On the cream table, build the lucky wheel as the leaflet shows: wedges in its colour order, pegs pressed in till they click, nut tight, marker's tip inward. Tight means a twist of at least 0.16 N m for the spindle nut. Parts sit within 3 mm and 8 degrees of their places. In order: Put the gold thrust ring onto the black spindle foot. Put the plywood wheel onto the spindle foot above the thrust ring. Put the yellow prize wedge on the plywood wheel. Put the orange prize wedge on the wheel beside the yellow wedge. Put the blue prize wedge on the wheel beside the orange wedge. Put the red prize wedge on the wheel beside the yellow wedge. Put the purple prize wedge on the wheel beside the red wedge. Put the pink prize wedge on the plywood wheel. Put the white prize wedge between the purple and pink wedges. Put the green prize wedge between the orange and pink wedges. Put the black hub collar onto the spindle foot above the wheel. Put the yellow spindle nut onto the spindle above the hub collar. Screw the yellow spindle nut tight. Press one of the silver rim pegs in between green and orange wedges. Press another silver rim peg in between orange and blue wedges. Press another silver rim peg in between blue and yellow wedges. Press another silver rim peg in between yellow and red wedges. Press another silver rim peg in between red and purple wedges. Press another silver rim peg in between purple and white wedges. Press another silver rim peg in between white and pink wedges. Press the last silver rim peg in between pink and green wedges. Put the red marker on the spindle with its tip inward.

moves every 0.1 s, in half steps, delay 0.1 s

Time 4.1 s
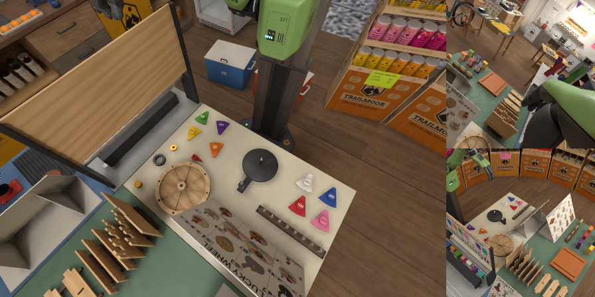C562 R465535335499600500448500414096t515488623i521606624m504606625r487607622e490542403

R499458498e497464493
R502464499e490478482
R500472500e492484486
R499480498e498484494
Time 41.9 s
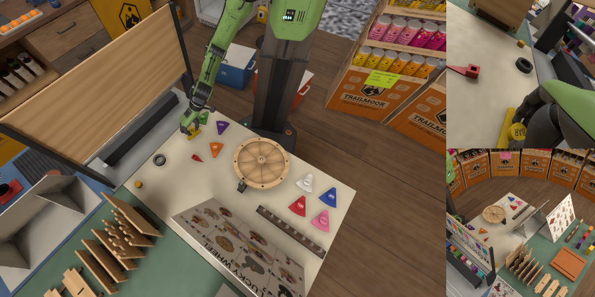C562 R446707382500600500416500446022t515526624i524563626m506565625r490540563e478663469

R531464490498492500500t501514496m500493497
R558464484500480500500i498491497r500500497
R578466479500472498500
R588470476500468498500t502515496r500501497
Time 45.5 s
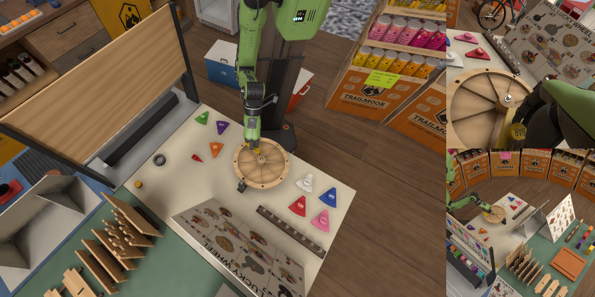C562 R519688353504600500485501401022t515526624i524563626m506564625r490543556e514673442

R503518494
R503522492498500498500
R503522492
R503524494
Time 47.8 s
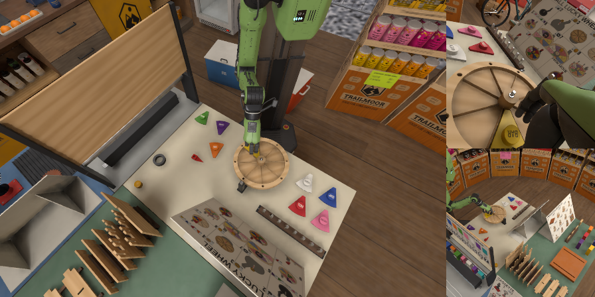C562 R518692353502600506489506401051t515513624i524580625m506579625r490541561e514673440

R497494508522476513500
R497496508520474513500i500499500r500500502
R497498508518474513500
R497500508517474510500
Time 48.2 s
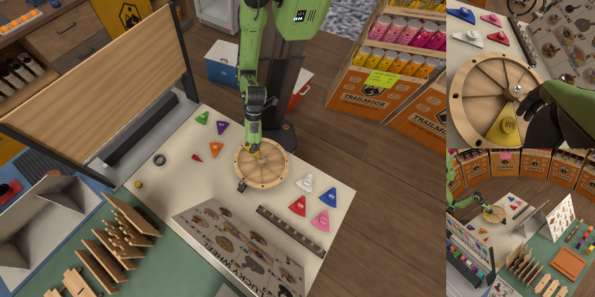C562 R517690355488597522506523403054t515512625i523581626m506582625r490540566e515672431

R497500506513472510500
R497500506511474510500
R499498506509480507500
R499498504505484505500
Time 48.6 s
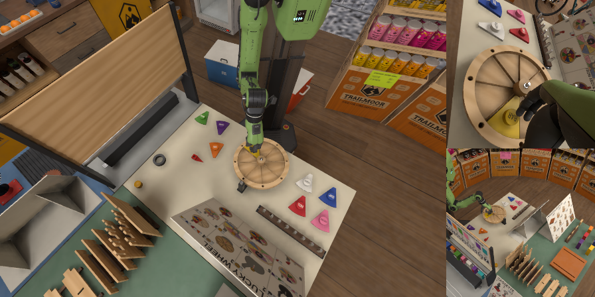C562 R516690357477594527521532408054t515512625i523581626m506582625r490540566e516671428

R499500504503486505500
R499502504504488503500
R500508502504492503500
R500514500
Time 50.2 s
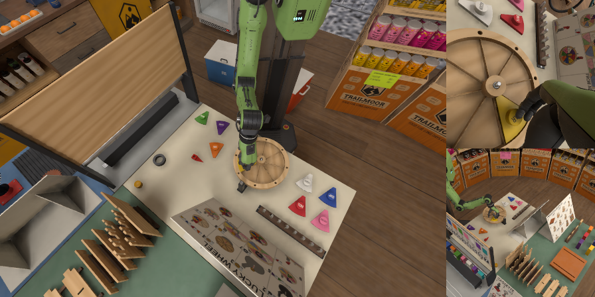C562 R506692337468590530526539411051t515512625i523576625m506582625r490540566e511664410

R508496485i502512500
R503488494i502512500
R498486498
R498486500i500502500
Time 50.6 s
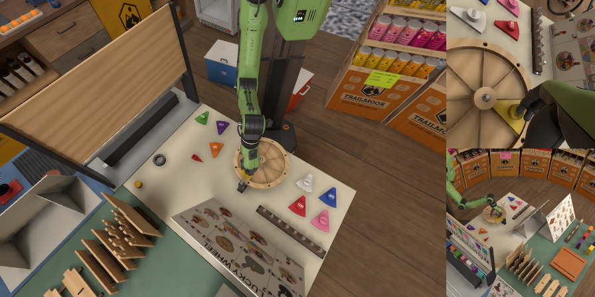C562 R508690332469590529527538411057t515512625i525588625m506582625r490540566e513663406

R500490500i499494500
Ri499492500
Ri499493500
R500500500
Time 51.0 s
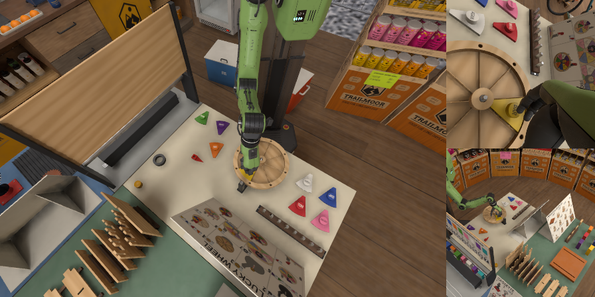C562 R508688332468590529527538411056t515512625i524585625m506582625r490540566e512662405

hold
R502500500500504498500
R502502500500510498500
R504502499501510496500
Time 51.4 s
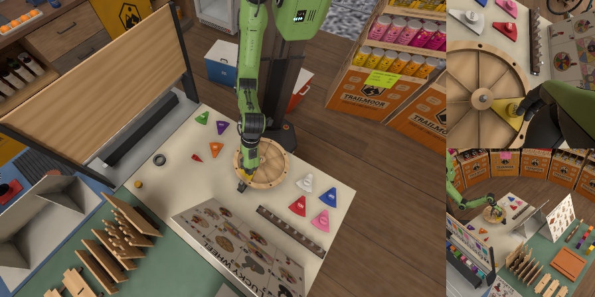C562 R508689332469590529526538411054t515512625i524582625m506582625r490540566e512662405

R504502499501510496500
R504502499501510496500
R502504500500508498500
R502510500
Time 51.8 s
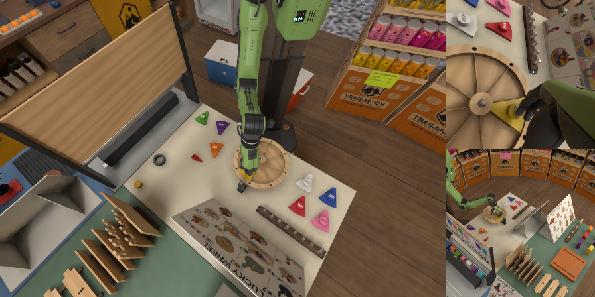C562 R509689332474591532520537409054t515512625i524582625m506582625r490540566e513662405

R500516500
R500516500
R500512500
R497508510
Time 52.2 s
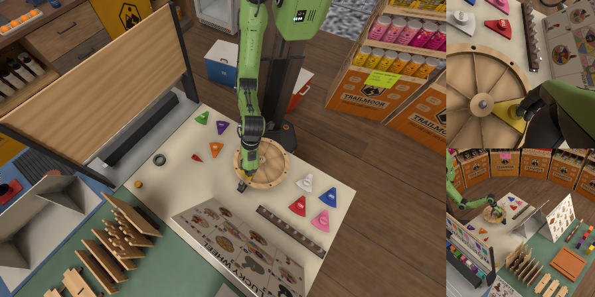C562 R509692332475591532518537409054t515512625i524581625m506582625r490540566e513662406

R491506517500500502500
R489506519
R490504517502502502500
R492496511i501502501
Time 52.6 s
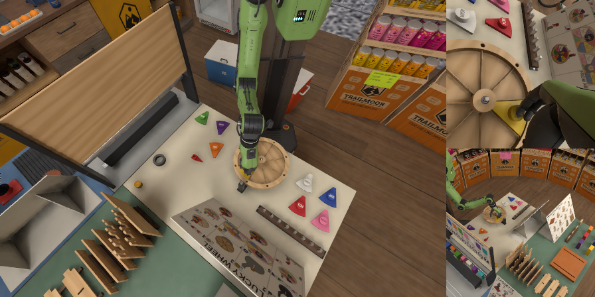C562 R508692334474592531518536408053t515512625i523580625m506582625r490540566e512664408

R495488505i501502501
R498484502
R500484500
R500490500i500499499
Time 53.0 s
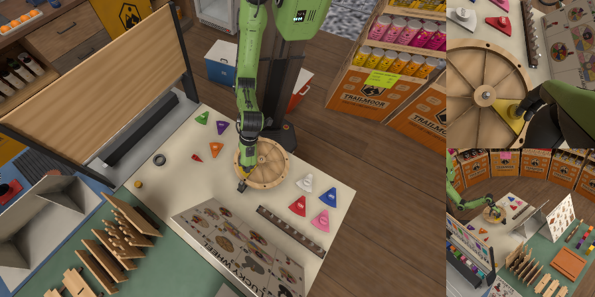C562 R507690336474591532517537409054t515512625i524582626m506582625r490540566e511664408

hold
hold
hold
R495500503500506500500t500502500i500499500m500499500
R491500505498512500500t501507499i499496500m500497499r500500499
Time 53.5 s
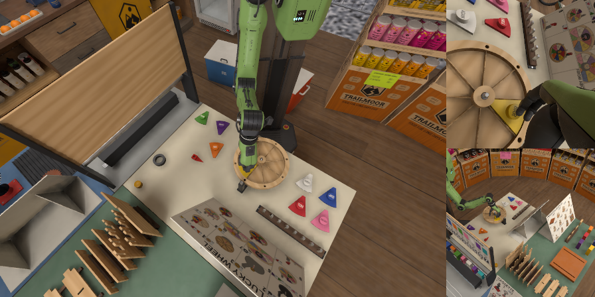C562 R507689336474591532517537409054t515512625i524581625m506582625r490540566e511663408

R484502510496520497500t500502500i500499500m500499500r500499500
R480504513494528497500t500507499i500496500m500496500r500500499
R476506515492532497500t500498500i500500501m500499500r500500501
R473506516492534497500t500498500
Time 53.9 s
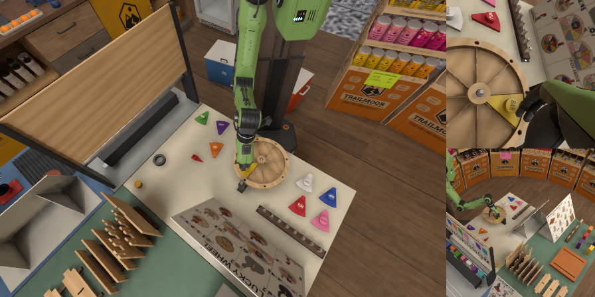C562 R504689338480592533504535406047t515517624i524579625m506579625r490540566e508664410

R473506518490534499500i500501500m500501500
R471508520490534499500
R469508522490534499500
R469510522488534498500
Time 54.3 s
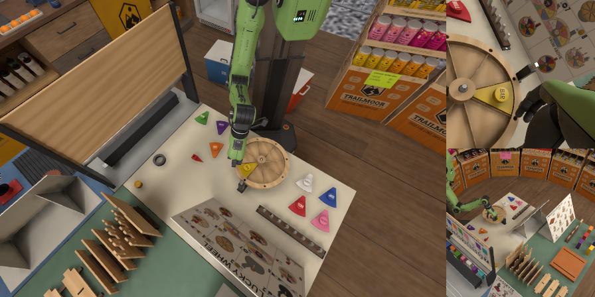C562 R499691341490595531480528406048t515515624i524579625m506579625r490540567e503666417

R466512523486532498500
R464510525486532500500
R462512527486532500500
R457514530484532500500
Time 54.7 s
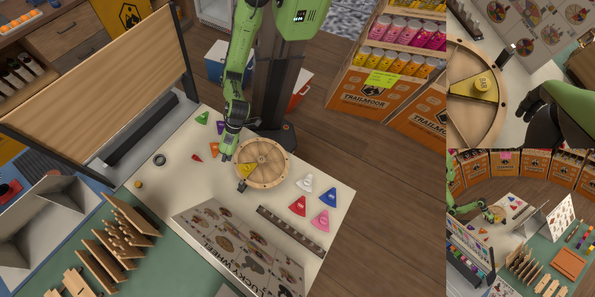C562 R492693346497597523457519412048t515515624i524579625m506579625r490540567e496667426

R455514534484530502500
R450516537482528501500
R452516536482524501500
R457514532484518502500
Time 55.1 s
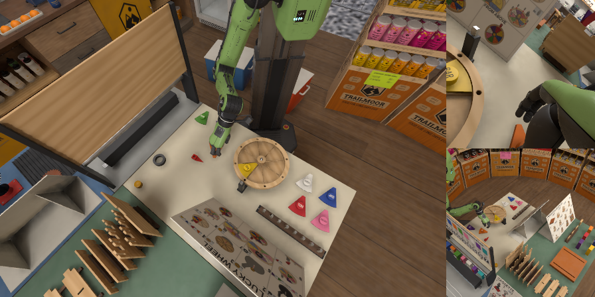C562 R483696353501599510438509422048t515515624i524579625m506579625r490540567e486666438

R466512525488512502500
R477508517492506501500
R489502506
hold
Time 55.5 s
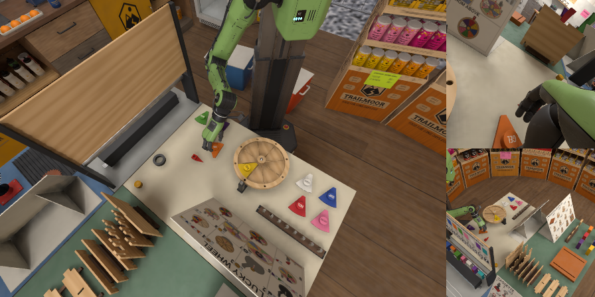C562 R475699358500600500430500428048t515515624i524579625m506579625r490540567e478662449

R500500500500500500500
hold
R500502500t500504500i500496500m500497500
R500510500500498500500t500505500i500495500m500496500
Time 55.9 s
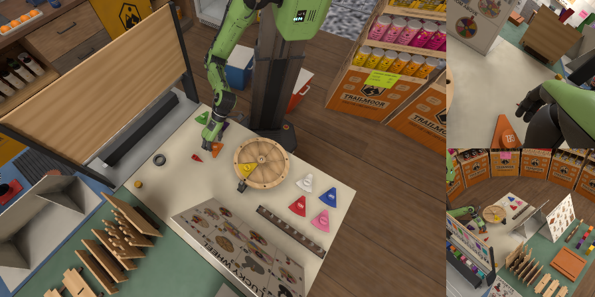C562 R475699358500600500430500428048t515515624i524579625m506579625r490540567e478662449

R502520500500494500500t500505500i500495500m500496500
R502528502500492500500t500504500i500495500m500496500
R500530502500492500500t500504500i500495500m500496500
R500526502500494500500t500504500i500495500m500496500
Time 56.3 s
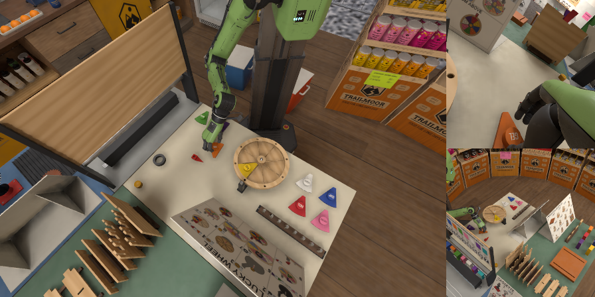C562 R475703358500600500433500426038t515520624i524573625m506574625r490540567e478662450

R502518500500494500500t500504500i500495500m500496500
R502508500t500504500i500495500m500496500
R500502500t500504500i500495500m500496501
Rt500504500i500495500m500496501
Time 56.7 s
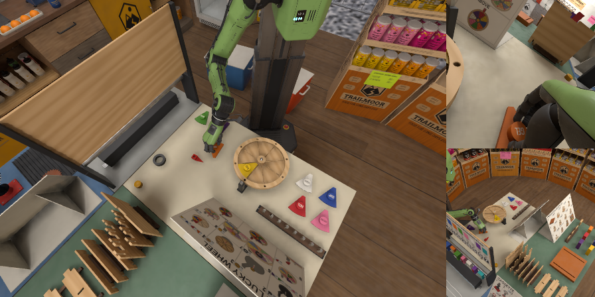C562 R475707359500600500436500423027t515525624i524566626m506569625r490540567e479663452

Rt500499500i500500499m500495500
Rm500494500
Rt500507499i499496499m500498499r500500499
Rt501513497i499493499m500497498r500500497
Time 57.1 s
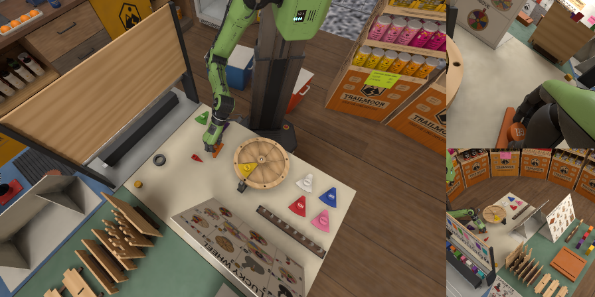C562 R475707359500600500436500423025t515524625i524565625m506564626r490540567e479662452

R502498500m500498498
R502484500500502500500t501512497m500496498r500500497
R506470499r500500497
R531456494500492502500i499493498r500500497
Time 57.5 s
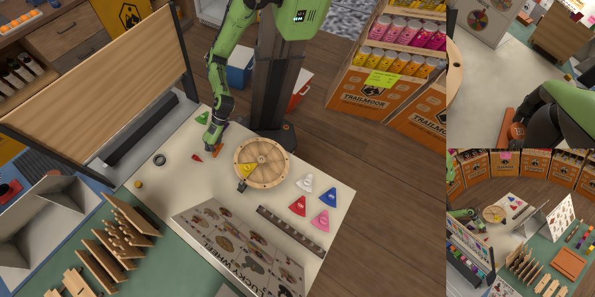C562 R475706359500600500436500424023t515527624i524564626m506565625r490540563e479662452

R560452490500478502500r500500497
R580454489500470500500
R589458489500468500500r500501497
R589466489500466498500
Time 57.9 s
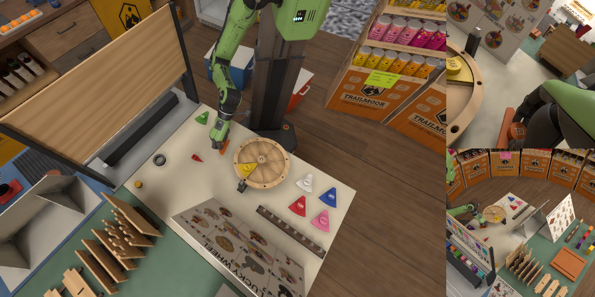C562 R486696357499600500446499416023t515527624i524564625m506565625r490540560e484665449

R587474488500466498500
R585480488500464498500r500501498
R582484490500466498500
R572488492500470498500
